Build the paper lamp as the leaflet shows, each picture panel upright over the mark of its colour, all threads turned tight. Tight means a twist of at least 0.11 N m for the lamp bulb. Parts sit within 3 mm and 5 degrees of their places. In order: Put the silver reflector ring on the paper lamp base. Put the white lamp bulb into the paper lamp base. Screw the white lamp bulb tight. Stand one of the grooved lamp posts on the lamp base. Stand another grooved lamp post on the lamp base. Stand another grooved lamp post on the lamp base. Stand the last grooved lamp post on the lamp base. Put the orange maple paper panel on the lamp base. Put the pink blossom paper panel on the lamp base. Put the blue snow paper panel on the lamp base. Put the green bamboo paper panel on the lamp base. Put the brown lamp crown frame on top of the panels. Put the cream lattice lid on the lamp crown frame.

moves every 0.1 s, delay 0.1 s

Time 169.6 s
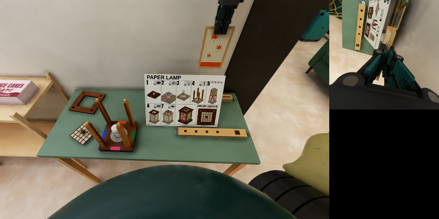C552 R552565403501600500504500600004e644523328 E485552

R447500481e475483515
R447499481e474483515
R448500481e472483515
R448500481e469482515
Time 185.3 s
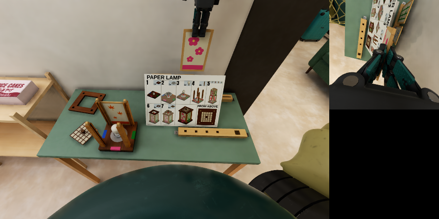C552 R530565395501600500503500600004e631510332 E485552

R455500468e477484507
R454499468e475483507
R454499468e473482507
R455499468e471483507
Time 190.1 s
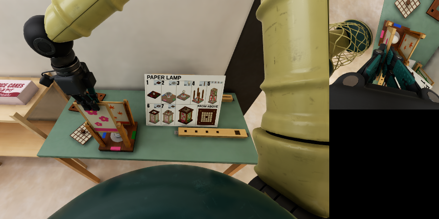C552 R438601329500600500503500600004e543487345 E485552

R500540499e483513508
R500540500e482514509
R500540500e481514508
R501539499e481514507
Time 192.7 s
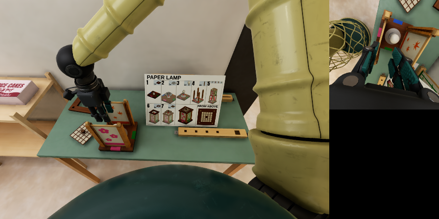C552 R446612337500600500503500600034e551492349 E485552

R538493537e546506504
R538497538e543508504
R537499538e541510503
R538500538e540511501
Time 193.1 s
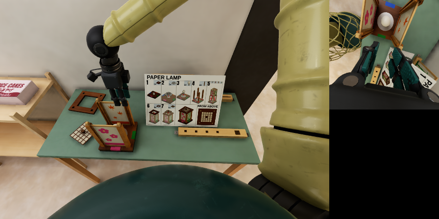C552 R462609353500600500503500600034e571496351 E485552

R538500538e539511500
R538500538e537511499
R537500538e535512498
R537500538e534513497
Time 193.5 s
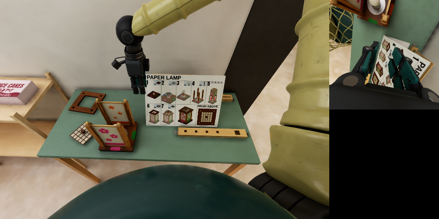C552 R478609370500600500503500600034e588501351 E485552

R538500538e532513497
R538500538e530512496
R537500537e528512496
R537500538e525513496
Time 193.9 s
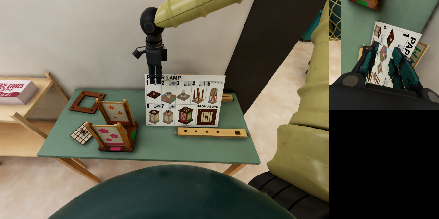C552 R495608387500600500503500600034e602507349 E485552

R537500538e523512496
R537500537e521512497
R537501537e520512497
R537504538e517514499
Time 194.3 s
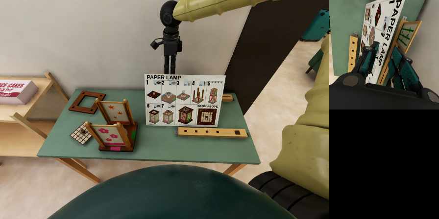C552 R511609403500600499504501600034e612513348 E485552

R536509537e514515500
R533518533e510516503
R527527528e506518506
R517528518
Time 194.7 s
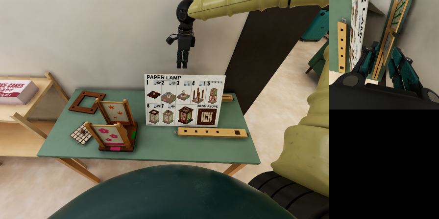C552 R527614419500600499504501600034e617520349 E485552

R507525508
R501514502
R499505499
hold
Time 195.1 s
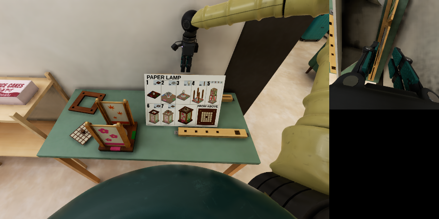C552 R530623423500600500504500600034e617523350 E485552

hold
R499507497
R499516495
R499524495e500510505
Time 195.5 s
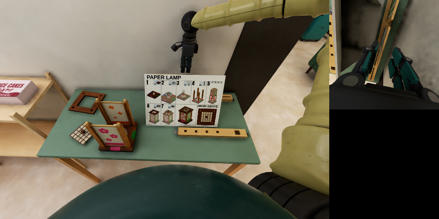C552 R530625422500600500504500600034e617524351 E485552

R499527497e499513507
R500524499
R500517500
R499509499
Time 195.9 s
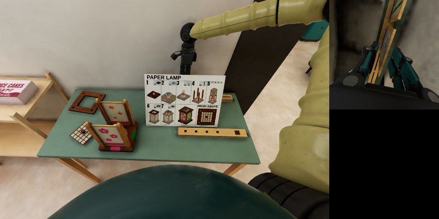C552 R530636421500600500504500600034e616528353 E485552

hold
hold
hold
R500499500500500500466
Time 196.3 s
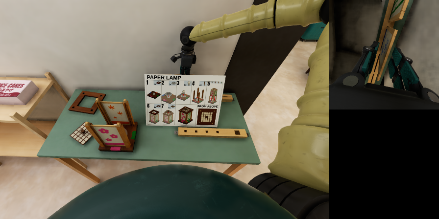C552 R530638421500600500504500600034e616528354 E485552

hold
hold
hold
hold
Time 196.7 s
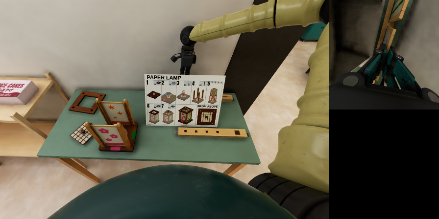C552 R530637421500600500504500600004e616528354 E485552

hold
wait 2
R500487500
R500472500
R499458499500497500500e506487490
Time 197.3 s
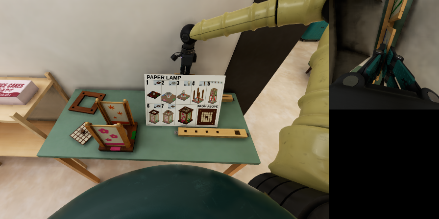C552 R530632421500600500503500600004e616526352 E485552

R499450499500494500500e508486488
R499447500500492500500e506484488
R499446501500492499500e503483489
R498446500500491499500e502483489
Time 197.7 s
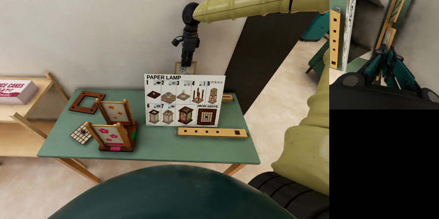C552 R530609421500600500493500600004e619519347 E485552

R497446498499490500500e500483490
R494447496499490500500e498483491
R490448494500490500500e496483492
R485450491500489499500e493483493
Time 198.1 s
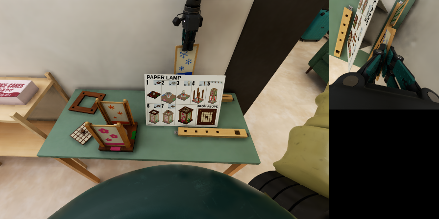C552 R528586419500600500478500598004e619512342 E485552

R480451487500488499500e490482495
R475455483500488500500e488482496
R472459481500489500500e486483496
R468463478500488500500e483484498
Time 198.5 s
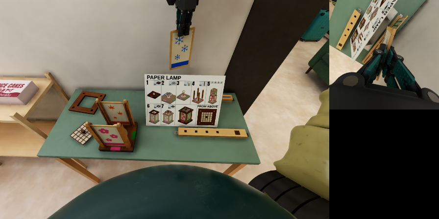C552 R518567412500600501461500592004e614504340 E485552

R465466477499487500500e481484499
R464469476499487500500e480484500
R463470475500488500500e479484499
R463470474500487500500e478484499
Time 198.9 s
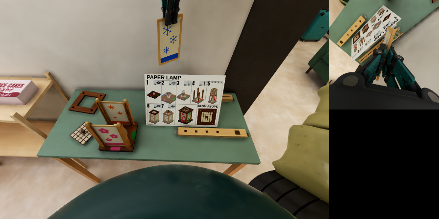C552 R502552402501600501444500583004e606497339 E485552

R463471474500487500500e477485500
R462473474500487500500e476486500
R460476474499487501500e474487500
R459479473499487501500e473488500
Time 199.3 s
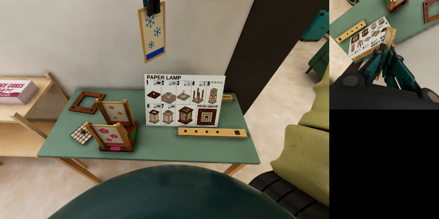C552 R486541390500600500429500570004e595490339 E485552

R458481471500487500500e472488501
R458485470500487500500e470489501
R457488470500487500500e469491501
R457492471500488500500e468493502
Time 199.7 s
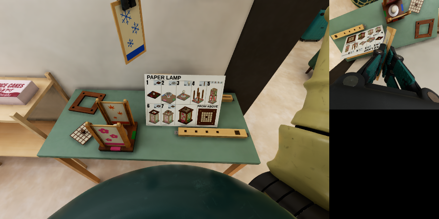C552 R468534377501600501416500554004e582485340 E485552

R456495470500488501500
R456499469499488501500
R456502469499488500500
R456505470500488500500e464499503
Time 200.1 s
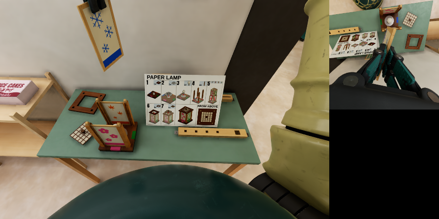C552 R449533364501600500408501538004e566482340 E485552

R456509471500488501500e464501504
R458515472500489501500e465502504
R462522473500490501500e467504505
R468533477500490501500e472509507
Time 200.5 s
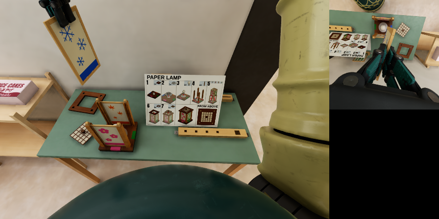C552 R430540351501600501402500522004e551483341 E485552

R475541483500491500500e477513510
R484548489500491500500
R491551493500491501500
R496548496499493501500e495518515
